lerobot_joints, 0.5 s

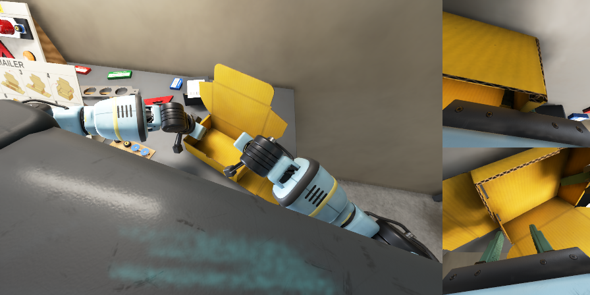R joints 55 8 -69 104 11 -88 93, 455 54 86, 59 18 -78, 21 90 37, 55. L joints 65 54 -79 105 39 -54 49, 504 257 21, 50 -12 -86, 25 97 1, 9. Torso joints 494. Base. Head 21 56. Camera 110 24 586, 52 20 -83, 35 -94 0
{"right_j1.pos": 54.8, "right_j2.pos": 8.2, "right_j3.pos": -69.0, "right_j4.pos": 103.9, "right_j5.pos": 10.8, "right_j6.pos": -87.9, "right_j7.pos": 93.4, "right_grip.pos": 50, "left_j1.pos": 65.3, "left_j2.pos": 53.7, "left_j3.pos": -79.5, "left_j4.pos": 105.5, "left_j5.pos": 39.2, "left_j6.pos": -54.0, "left_j7.pos": 48.9, "left_grip.pos": 9, "t1.pos": 493.9, "forward.pos": 0.0, "left.pos": 0.0, "turn_left.pos": 0.0, "pan.pos": 20.7, "tilt.pos": 56.1}

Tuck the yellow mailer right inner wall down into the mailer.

{"right_j1.pos": 55.6, "right_j2.pos": 17.0, "right_j3.pos": -59.2, "right_j4.pos": 115.9, "right_j5.pos": 31.2, "right_j6.pos": -100.1, "right_j7.pos": 87.1, "right_grip.pos": 37, "left_j1.pos": 63.1, "left_j2.pos": 53.8, "left_j3.pos": -79.5, "left_j4.pos": 105.3, "left_j5.pos": 34.3, "left_j6.pos": -51.5, "left_j7.pos": 51.6, "left_grip.pos": 7, "t1.pos": 491.8, "forward.pos": 0.0, "left.pos": 0.0, "turn_left.pos": 0.0, "pan.pos": 20.7, "tilt.pos": 56.1}
